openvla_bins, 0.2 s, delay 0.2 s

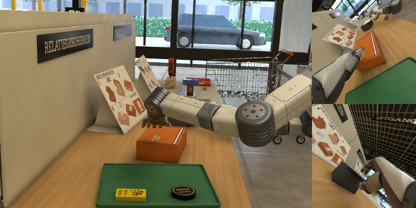R 219 50 1949, -49 26 83, -32 -94 11, 30, tips 15 24 124, 24 69 125, 6 70 125, -10 40 66, -21 39 59. L 9 138 1422, -4 93 35, 5 35 -93, 29, tips 55 -104 74, 27 -143 97, 4 -153 102, -18 -145 97, -39 -121 88. Base. Camera 538, 3 -98 -22

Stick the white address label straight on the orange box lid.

126 128 130 128 128 128 83 128 128 128 128 128 128 128 127 129 128 128 128 128 128 128 128 128 128 128 128 128 75 128 128 128 128 128 128 128 128 128 128 128 128 128 128 128 128 128 128
